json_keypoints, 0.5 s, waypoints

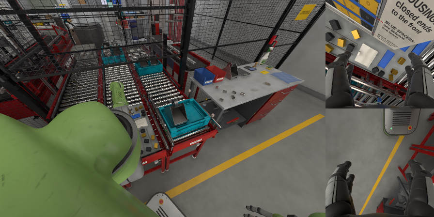R 354 -291 214, 0 0 -100, 0 100 0, 126, tips 18 -74 147, 18 74 147, -18 74 147, -18 -74 147. L 338 724 187, 0 -1 -100, -9 100 -1, 126, tips 18 74 147, 18 -74 147, -18 -74 147, -18 74 147. Base. Head 43 46. Camera 91 58 883, 51 47 -72, 68 -73 0
{"right": {"points": [354.3, -291.2, 333.9, 354.1, -364.3, 213.9, 354.0, -218.2, 213.9], "thumb": [18.4, -73.8, 146.7], "index": [18.4, 73.6, 146.7], "middle": [-18.4, 73.6, 146.7], "ring": [-18.4, -73.6, 146.7]}, "left": {"points": [337.1, 724.6, 306.8, 331.0, 796.7, 186.4, 344.1, 651.2, 187.2], "thumb": [18.4, 74.0, 146.6], "index": [18.4, -74.1, 146.5], "middle": [-18.4, -74.1, 146.5], "ring": [-18.4, 74.0, 146.6]}, "base": [0.0, 0.0, 0.000], "head": [0.750, 0.799]}

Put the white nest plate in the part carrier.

{"right": {"points": [354.1, -291.7, 333.8, 354.0, -364.5, 213.7, 353.9, -218.4, 213.9]}, "left": {"points": [375.9, 678.5, 285.3, 391.8, 741.6, 167.4, 362.9, 623.3, 163.2], "thumb": [18.4, 58.0, 146.8], "index": [18.4, -59.9, 146.9], "middle": [-18.4, -59.9, 146.9], "ring": [-18.4, 59.9, 146.9]}, "base": [0.3, -0.1, 0.001]}
